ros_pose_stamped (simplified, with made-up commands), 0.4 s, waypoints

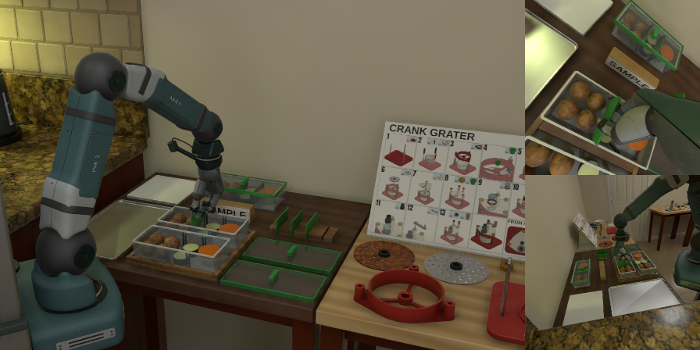R 423 199 70, -49 -28 -83, 72 41 -56, 0, tips 37 52 116, 21 44 119, 5 40 64. Base. Camera -136 -1217 797, 43 82 -38, 89 -46 -1
pose: {position: {x: 0.4228, y: 0.1995, z: 0.0698}, orientation: {x: -0.483, y: -0.825, z: 0.254, w: 0.147}}
gripper: {position: 0.0000}
thumb: {thumb_x: 0.0369, thumb_y: 0.0515, thumb_z: 0.1160}
index: {index_x: 0.0207, index_y: 0.0440, index_z: 0.1191}
middle: {middle_x: 0.0053, middle_y: 0.0404, middle_z: 0.0641}
base: {forward: 0.0000, left: 0.0000, turn_left: 0.000}

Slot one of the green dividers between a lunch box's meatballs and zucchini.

pose: {position: {x: 0.4219, y: 0.2007, z: 0.0575}, orientation: {x: -0.482, y: -0.826, z: 0.253, w: 0.146}}
thumb: {thumb_x: 0.0302, thumb_y: 0.0506, thumb_z: 0.1171}
index: {index_x: 0.0202, index_y: 0.0448, index_z: 0.1191}
middle: {middle_x: 0.0054, middle_y: 0.0407, middle_z: 0.0645}
